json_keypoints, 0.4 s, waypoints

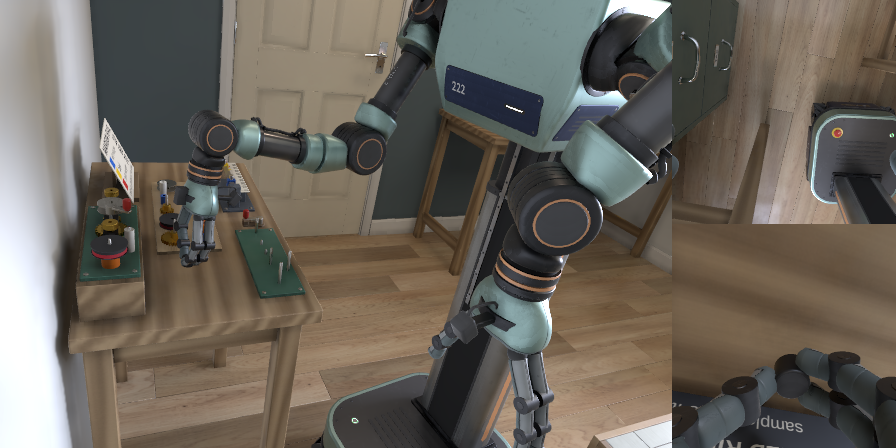R 597 -180 56, 20 8 -98, -20 98 4, 10, tips 0 -12 145, 12 15 147, -12 16 146. L 411 363 166, 0 0 -100, 0 -100 0, 126, tips 0 75 145, 12 -74 147, -12 -74 147. Base. Camera 808 604 561, -50 -74 -45, -86 49 15
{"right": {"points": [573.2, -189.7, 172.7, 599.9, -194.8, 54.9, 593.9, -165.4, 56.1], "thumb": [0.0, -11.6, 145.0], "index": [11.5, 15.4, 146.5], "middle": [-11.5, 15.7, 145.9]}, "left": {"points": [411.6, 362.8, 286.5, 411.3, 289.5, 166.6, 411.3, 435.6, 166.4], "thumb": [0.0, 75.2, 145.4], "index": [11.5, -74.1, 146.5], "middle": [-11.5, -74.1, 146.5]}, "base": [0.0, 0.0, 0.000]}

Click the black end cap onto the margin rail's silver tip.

{"right": {"points": [538.6, -244.8, 194.8, 557.5, -219.5, 78.6, 564.2, -201.9, 85.2], "thumb": [0.0, 17.4, 128.0], "index": [11.5, -9.6, 134.5], "middle": [-11.5, -7.3, 134.9]}, "left": {"points": [411.5, 361.7, 286.9, 411.5, 288.6, 166.9, 411.4, 434.7, 166.8]}}
